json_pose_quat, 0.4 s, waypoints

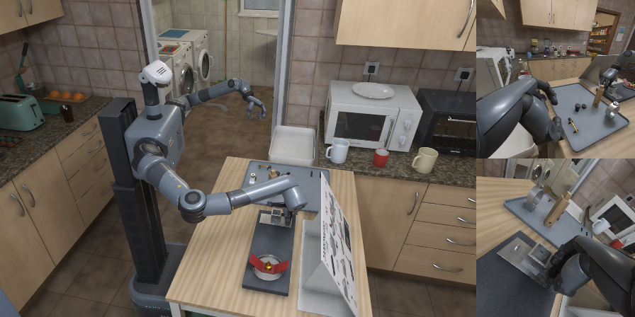R 636 -205 56, 0 0 -100, 7 100 0, 30, tips 17 23 124, 26 69 124, 6 69 124, -13 40 66. L 464 324 222, -1 -66 -75, -98 17 -13, 12, tips 17 -26 108, 26 -66 109, 6 -44 74, -13 -40 66. Base. Camera 552 -1178 1005, -10 82 -56, 99 12 0
{"right": {"position": [0.636, -0.205, 0.056], "rotation": [0.002, -0.033, -0.999, 0.001], "gripper": 0.030, "thumb": [0.017, 0.023, 0.124], "index": [0.026, 0.069, 0.124], "middle": [0.006, 0.069, 0.124], "ring": [-0.013, 0.040, 0.066]}, "left": {"position": [0.464, 0.324, 0.222], "rotation": [0.223, 0.586, -0.731, 0.270], "gripper": 0.012, "thumb": [0.017, -0.026, 0.108], "index": [0.026, -0.066, 0.109], "middle": [0.006, -0.044, 0.074], "ring": [-0.013, -0.040, 0.066]}, "base": [0.000, 0.000, 0.000]}

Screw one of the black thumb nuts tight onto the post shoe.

{"right": {"position": [0.636, -0.205, 0.057], "rotation": [0.001, 0.015, -1.000, 0.003], "gripper": 0.003, "thumb": [0.020, 0.063, 0.109], "index": [0.024, 0.048, 0.119], "middle": [0.006, 0.050, 0.118], "ring": [-0.013, 0.040, 0.063]}, "left": {"rotation": [0.224, 0.585, -0.731, 0.270], "index": [0.025, -0.066, 0.109], "middle": [0.006, -0.044, 0.075]}, "base": [0.000, 0.000, -0.001]}
